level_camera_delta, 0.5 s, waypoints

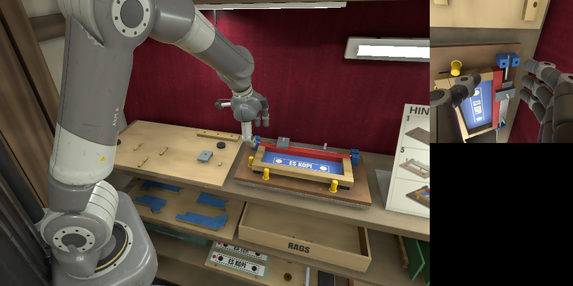R 118 461 772, 26 93 27, 29 -35 89, 71, tips 0 -48 176, 30 46 178, 0 46 178, -30 46 178. Camera 582, -3 54 84, 100 5 0

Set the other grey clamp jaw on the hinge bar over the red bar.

R335510504474499526501t500499500i500500500m500501500r500500500
